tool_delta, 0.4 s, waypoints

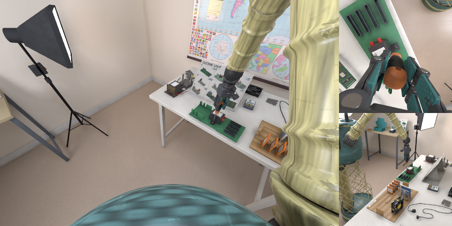R 313 531 586, 0 100 5, -99 0 -11, 31. Camera 730, 0 72 70, 100 0 0

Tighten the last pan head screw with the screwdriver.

R500500502502500523491
